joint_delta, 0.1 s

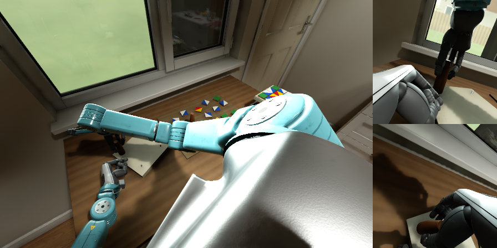R joints 46 16 -34 81 11 -104 80, 550 -219 858, -15 21 -97, 54 -80 -26, 35, tips 15 22 124, 22 72 125, 4 72 125. L joints 39 -6 -71 53 -67 -14 167, 500 -198 811, 13 -88 -46, -98 -6 -16, 0, tips 21 -44 80, 17 -47 124, 6 -43 74. Torso joints 327. Base. Head -57 47. Camera 103 -67 1383, 37 -58 -73, -84 -54 0

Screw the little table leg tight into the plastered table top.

R490567456555575605312501t500500500i500500500m501500500 L498499496491504501495500t501499500i501506497m500500500 T499 B500500500
